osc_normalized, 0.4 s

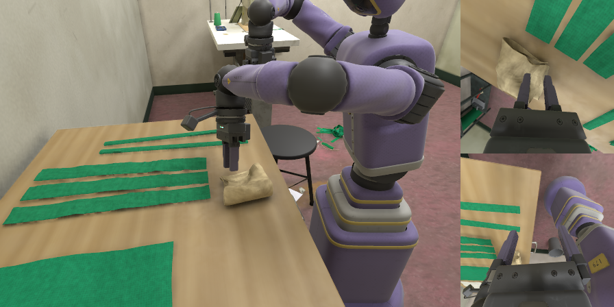R 339 -111 133, 0 0 -100, -91 -42 0, 68. L 413 168 42, 1 35 -94, 46 -83 -31, 22. Camera 387 685 401, 4 -84 -54, -100 -3 -3

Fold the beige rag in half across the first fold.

[0.000, 0.000, 0.000, 0.000, 0.000, 0.000, -1.00, 0.028, -0.052, 0.218, -0.298, -0.041, -0.047, 0.13]
